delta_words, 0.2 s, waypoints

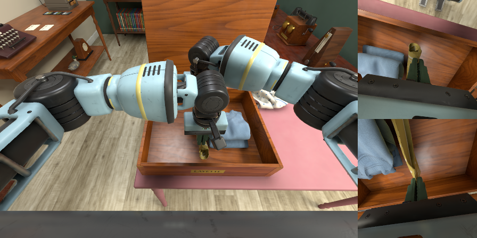R 71 421 438, 0 99 14, -100 0 0, 3. L 73 419 237, 3 100 0, -100 3 0, 3. Base. Head 0 52. Camera 536, 0 79 62, 100 0 0

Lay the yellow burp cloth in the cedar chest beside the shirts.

R left 16 down 21 tipright 2 close 3 L left 16 down 22 near 1 tipright 2 close 3 B500500500
